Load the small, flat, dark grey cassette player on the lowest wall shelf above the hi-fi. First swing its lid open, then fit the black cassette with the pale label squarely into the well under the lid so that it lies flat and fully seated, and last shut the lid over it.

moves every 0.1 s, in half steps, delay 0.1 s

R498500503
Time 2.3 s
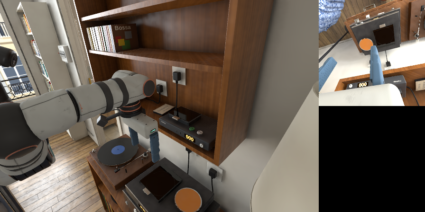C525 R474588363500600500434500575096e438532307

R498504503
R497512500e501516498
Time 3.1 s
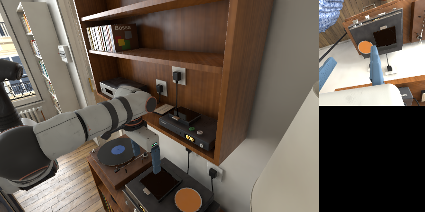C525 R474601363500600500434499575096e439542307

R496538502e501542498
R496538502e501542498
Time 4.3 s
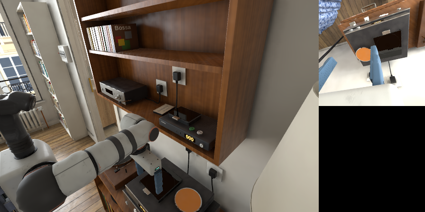C525 R474623363500600500434500575096e438567307

hold
hold
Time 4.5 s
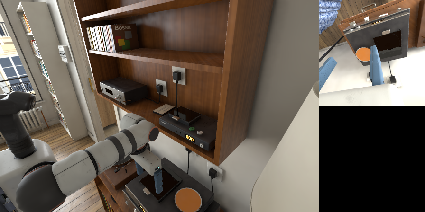C525 R474623363500600500434500575096e438567308

R496488529519508501500
R495474558539518504500
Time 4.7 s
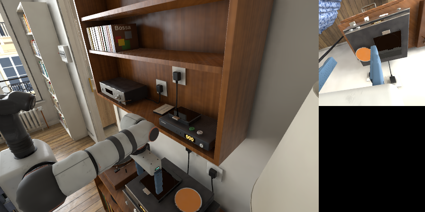C525 R474623364500600502434498575096e438567307

R497458569552524506500
R497446575557526510500
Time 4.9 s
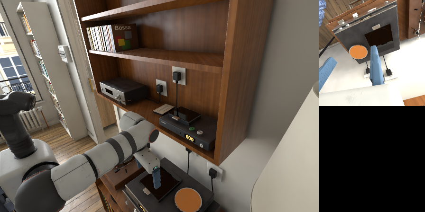C525 R474619371499598519440484579096e438568306

R500434574561528512500
R501422573563528516500
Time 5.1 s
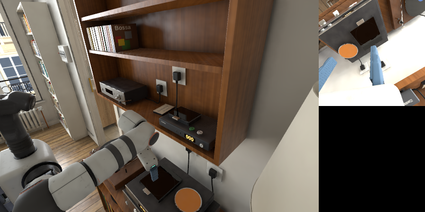C525 R474613379498592540449464579096e439571303

R503410564563528519500
R504402555562528523500
